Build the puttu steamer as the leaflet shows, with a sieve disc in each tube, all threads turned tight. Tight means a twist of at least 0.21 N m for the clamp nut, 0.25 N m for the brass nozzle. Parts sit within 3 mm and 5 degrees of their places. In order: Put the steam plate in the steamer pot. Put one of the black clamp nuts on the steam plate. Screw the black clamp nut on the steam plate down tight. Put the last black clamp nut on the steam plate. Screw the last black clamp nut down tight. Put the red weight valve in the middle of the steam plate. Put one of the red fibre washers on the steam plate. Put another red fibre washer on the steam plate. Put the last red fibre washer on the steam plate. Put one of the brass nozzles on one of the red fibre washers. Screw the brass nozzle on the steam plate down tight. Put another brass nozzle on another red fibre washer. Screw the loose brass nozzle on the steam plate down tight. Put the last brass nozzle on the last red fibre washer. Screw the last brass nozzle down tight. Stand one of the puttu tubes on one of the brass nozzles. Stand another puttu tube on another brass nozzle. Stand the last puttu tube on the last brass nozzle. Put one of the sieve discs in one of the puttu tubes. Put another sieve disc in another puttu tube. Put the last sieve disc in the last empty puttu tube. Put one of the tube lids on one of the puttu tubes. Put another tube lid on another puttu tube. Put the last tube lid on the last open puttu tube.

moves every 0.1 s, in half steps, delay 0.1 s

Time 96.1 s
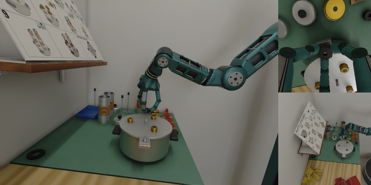C514 R513556402500600500555500416024t500480651i518511652m484510651e587512385

R502498498500538500500
R502498498500538500500
R500498498500538500500
R500498498500538500500
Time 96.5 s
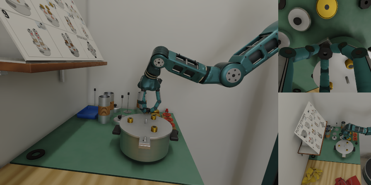C514 R513556402500600500531500405024t500480651i518511652m483510651e584509384

R500498498500538500500
R500498498500538500500
R500498498500538500500
R500498498500538500500
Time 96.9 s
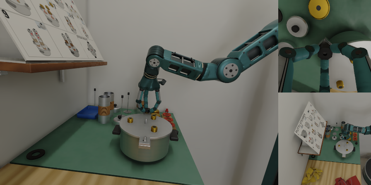C514 R513556402500600500506500400024t500480651i518510651m483510651e580505384

R500498498500540500500
R500498498500540500500
R498498498500538500500
R496498499500524500500i468481475m533481475
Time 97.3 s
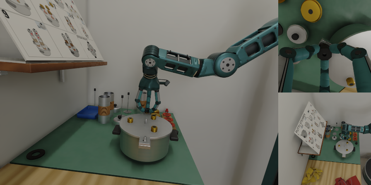C514 R514557402500600500481500402023t500480650i517510651m482510651e576500384

R496498499500512500500
hold
hold
Rt500519490i475485483m526485483
Rt500507497i491494496m510494496
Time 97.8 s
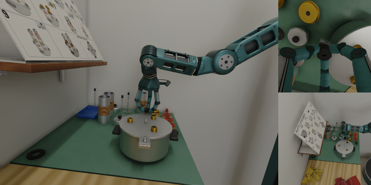C514 R514556402501600500477500403024t500480651i517510651m481511651e575499384

Rt500499500i501500500m500500501
Rt500499500m499500500
Rt500499500i501501500m499501500
Rt500499499i501500499m498501499
Rt500495500i505503500m495503500
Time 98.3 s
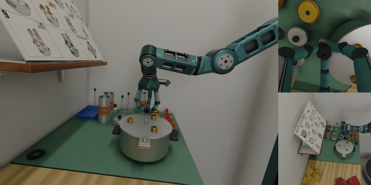C514 R513556402500600500476500403030t500477651i520511652m480512652e575498384

Rt500493500i507504499m495503500
Rt500493501i507504500m495503501
Rt500497501i504502500
R500498500i501501501
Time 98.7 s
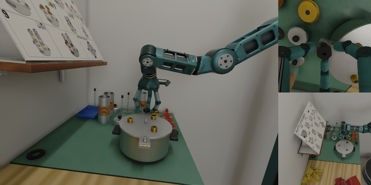C514 R513556402500600500476500403043t500470652i526515652m475515652e575498384

R500484500
R500470500
R500464500
R502468500
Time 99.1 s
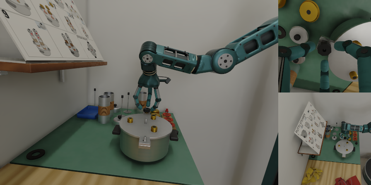C514 R513552402500600500476500403044t500470652i527515652m474515652e574498384

R502478500
R500492500
hold
hold
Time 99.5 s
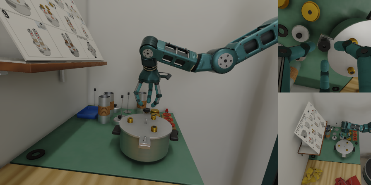C514 R513549402500600500476500403044t500470652i526515652m474515652e574498384

hold
hold
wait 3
R514490502500492502500t500498500i502501500m498501500
R531482503499482504500
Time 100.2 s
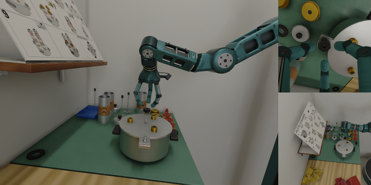C514 R514548402500600500478500403044t500470652i527515652m474515652e575499384

R556490504498474502500
R577506509500468502500
R591524508500464500500
R595534508500464500500
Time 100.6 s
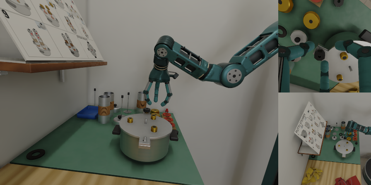C514 R528549403498600500499500400048t500468652i528516652m472516652e590515385

R592542506500464500500
R590548504500466500500
R587554501500466500500
R585556499502466498500
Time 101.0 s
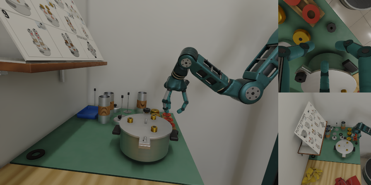C514 R546558404498600499524500403048t500468652i528516652m472516652e612527385

R583560498502464498500
R574558495502466498500
R556550494502472498500
R536536496502480498500
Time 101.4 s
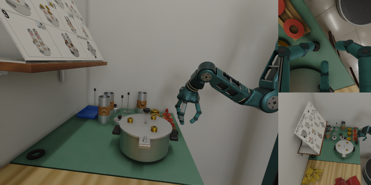C514 R561569403499600500546500411048t500468652i528516652m472516652e632533384

R518520497
hold
hold
hold
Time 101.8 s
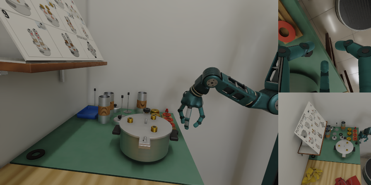C514 R564572403500600500550500413048t500468652i528516652m472516652e636533384

R500500500 B504500500
B516500500
B530500501
B537500501
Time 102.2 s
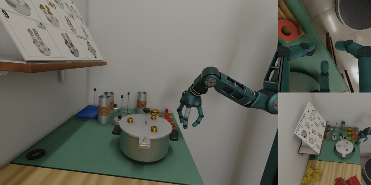C514 R559571403499600500549501413048t500468652i528516652m472516652e630533384

B531500500
B517500500
hold
hold
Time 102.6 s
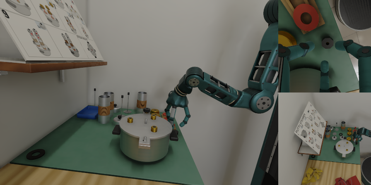C514 R548573404501600500549500413048t500468652i528516652m472516652e621533385

hold
hold
hold
hold
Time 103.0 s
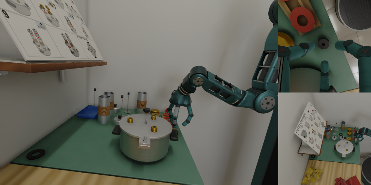C514 R549572404500600500549500413048t500468652i528516652m472516652e622533385

hold
hold
hold
hold
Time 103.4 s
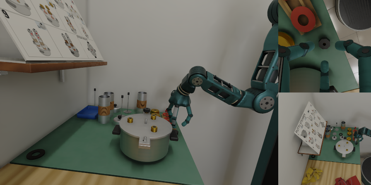C514 R550572404500600500549500413048t500468652i528516652m472516652e622533385

R496518501
R498534500
R502540500
R502538500
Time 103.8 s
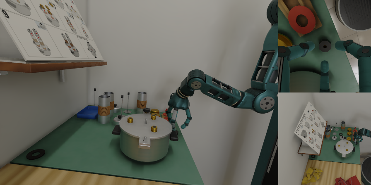C514 R549577404500600500549500413048t500468652i528516652m472516652e623533385

R502536500500498500500
R500530500
R500518500
hold
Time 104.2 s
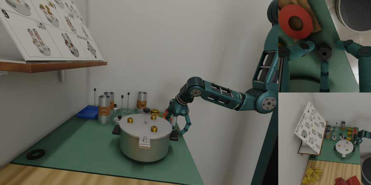C514 R550583404501600500550500414048t500468652i528516652m472516652e624533385

hold
Rt500502500i498499500m502499500
R500500500t500504500i496498500m504498500
hold
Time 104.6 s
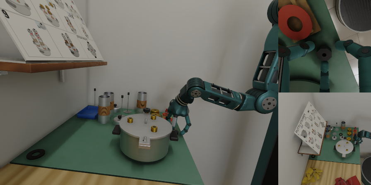C514 R550583404500600500550500414045t500470652i527516652m474515652e624533385

Rt500504500i496498500m504498500
Rt500504500i496498500m504498500
Rt500504500i496498500m504498500
Rt500504500i496498500m504497500
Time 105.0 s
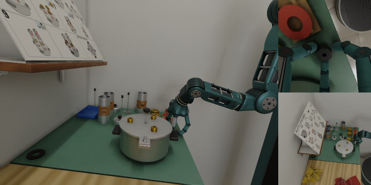C514 R550583404500600500550500413034t500475652i522513652m478513652e624533385

Rt500504500i496498500m504497500
Rt500504500i496498500m504497500
Rt500501500i496498500m502499500
Rt500502499i497498498m504498498
Rt500507497i491495495m510494495
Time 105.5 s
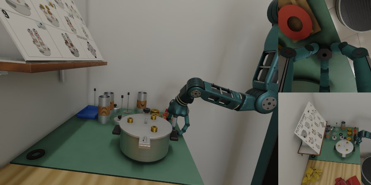C514 R550583404500600500550500413028t500478652i519511653m481511653e624533385

Rt500512495i485492492m516491492
Rt500513494i484491492m517490491
R500498500
R500490500
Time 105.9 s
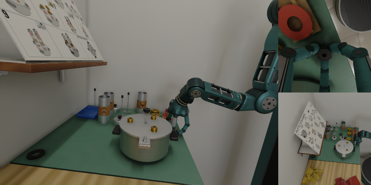C514 R550583404500600500550500413025t500479652i518510652m482510652e624533385

R500480500t500511495
R500476500
R500478500
R500486500
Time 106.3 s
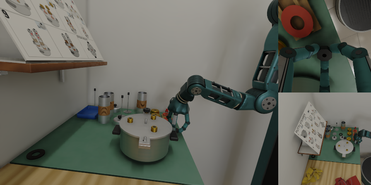C514 R550580404500600500550500414025t500479651i518510652m482510652e623533385

R500494500
hold
hold
R497480496500496500500
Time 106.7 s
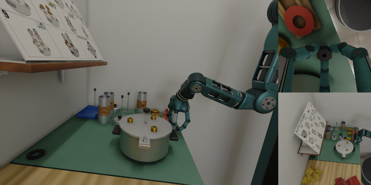C514 R550578404500600500550500413025t500479651i518510652m482510652e623533385

R494456491498488500500
R488430480498478502500
R482416467500472502500
R471416448500466502500
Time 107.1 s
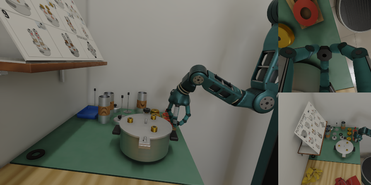C514 R548568401499600500559500419025t500479651i518510652m482510652e622533385

R462426434500464500500
R456438424498464500500
R451448419498466500500
R447458416498468500500
